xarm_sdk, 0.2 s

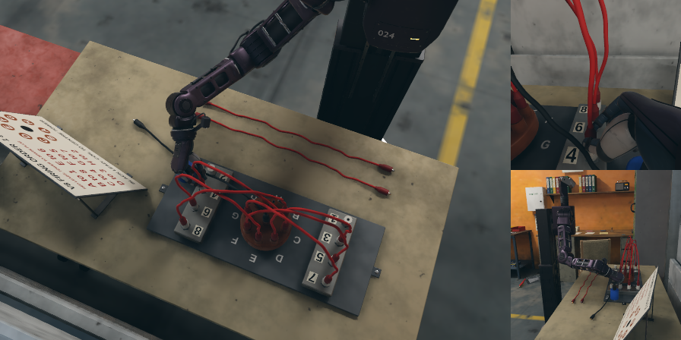R 438 -408 101, 27 59 -76, 92 -40 2, 4, tips 14 27 104, 13 50 105, 6 38 52, -9 36 47, -18 35 43. Base. Camera 854 -160 1178, -40 -10 -91, -22 98 -1
arm.set_servo_cartesian([437.7, -408.5, 101.2, 178.8, -40.8, 67.1])
arm.set_gripper_position(42)
arm.move_thumb(13.5, 27.2, 103.8)
arm.move_index(13.3, 49.8, 105.1)
arm.move_middle(5.7, 37.9, 52.3)
arm.move_ring(-8.9, 35.8, 46.7)
arm.move_little(-18.4, 35.3, 42.5)
base.move(0.0, 0.0, 0.0)

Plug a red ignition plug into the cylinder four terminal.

arm.set_servo_cartesian([434.7, -407.2, 89.1, 179.2, -40.7, 66.9])
arm.set_gripper_position(0)
arm.move_thumb(17.3, 60.9, 86.8)
arm.move_index(20.5, 15.7, 85.1)
arm.move_middle(5.7, 37.9, 52.2)
arm.move_ring(-9.1, 36.0, 46.4)
arm.move_little(-18.0, 34.8, 42.9)
